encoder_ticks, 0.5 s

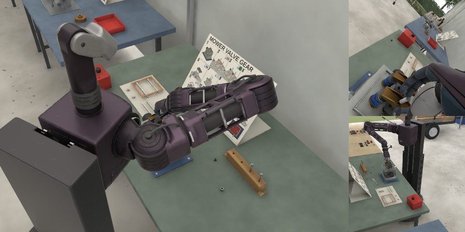R joints 104 37 -127 135 36 -38 66, 375 -8 190, 5 2 -100, 51 86 4, 25, tips 12 20 105, 20 58 105, 5 58 105, -8 34 54, -18 33 49. Torso joints 735. Base. Camera -376 -467 1080, 62 34 -70, 49 -87 1
3232,2467,605,3579,2457,1615,2794,25,12,20,105,20,58,105,5,58,105,-8,34,54,-18,33,49,735,0,0,2048

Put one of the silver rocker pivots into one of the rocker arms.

3306,2462,597,3596,2520,1633,2792,25,13,21,105,20,57,105,5,58,105,-8,33,55,-17,33,49,735,0,0,2048
